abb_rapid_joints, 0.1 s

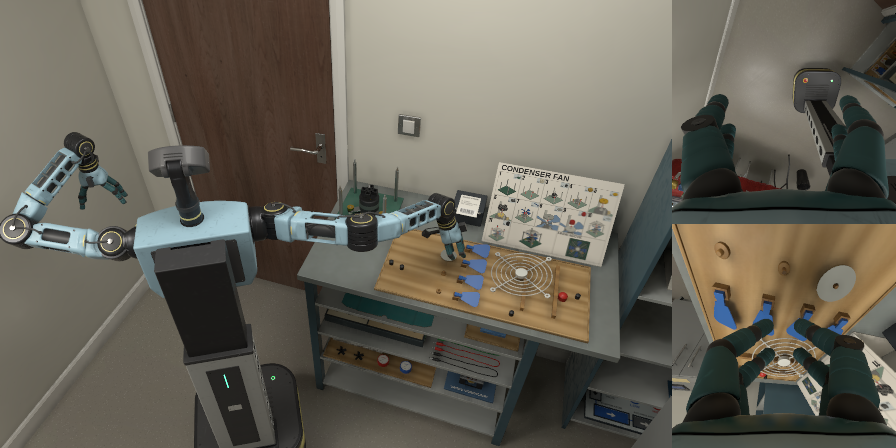R joints 76 126 -94 65 -91 65 137, 32 -826 126, -9 -33 -94, 97 -25 0, 20, tips 19 -18 131, 19 18 131, -19 19 131, -19 -19 131. L joints 127 80 -93 121 -66 115 -44, 338 321 314, 0 0 -100, 0 -100 0, 112, tips 19 66 131, 19 -66 131, -19 -66 131, -19 66 131. Torso joints 733. Base. Camera -1145 -244 1457, 72 -10 -69, -18 -98 -4
T_ROB_R: MoveAbsJ [76.2,126.0,-94.3,65.3,-90.6,65.2,136.7], vmax, fine, tool0;
T_ROB_R: g_MoveTo 20.4;
T_ROB_R: Set_thumb [18.7,-18.3,131.4];
T_ROB_R: Set_index [18.6,18.3,131.1];
T_ROB_R: Set_middle [-18.6,18.6,131.0];
T_ROB_R: Set_ring [-18.6,-18.6,131.1];
T_ROB_L: MoveAbsJ [127.3,79.7,-93.2,120.8,-65.5,114.7,-43.6], vmax, fine, tool0;
T_ROB_L: g_MoveTo 111.7;
T_ROB_L: Set_thumb [18.6,66.1,131.1];
T_ROB_L: Set_index [18.6,-66.1,131.0];
T_ROB_L: Set_middle [-18.6,-66.1,131.0];
T_ROB_L: Set_ring [-18.6,66.1,131.0];
Set_torso [732.6];
Set_base [0.0,0.0,0.0];

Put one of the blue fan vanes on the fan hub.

T_ROB_R: MoveAbsJ [79.4,120.0,-103.9,53.0,-89.9,60.9,143.6], vmax, fine, tool0;
T_ROB_R: g_MoveTo 20.2;
T_ROB_R: Set_thumb [18.2,-18.5,131.2];
T_ROB_R: Set_index [18.6,18.2,131.0];
T_ROB_R: Set_middle [-18.6,18.9,131.5];
T_ROB_R: Set_ring [-18.6,-18.9,131.3];
T_ROB_L: MoveAbsJ [127.3,79.6,-93.2,120.8,-65.5,114.8,-43.6], vmax, fine, tool0;
Set_base [0.1,0.0,0.0];
